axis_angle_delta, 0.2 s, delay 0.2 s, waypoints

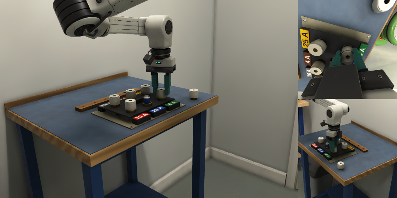R 498 -162 59, 0 0 -100, -99 13 0, 33. Base. Camera 334 826 373, 20 -93 -32, -98 -20 -3

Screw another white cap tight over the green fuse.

position: 0.0 0.0 0.0; rotation: 0.00 0.00 -1.00 50.5; gripper: 2.5
base: 0.0 0.0 0.0
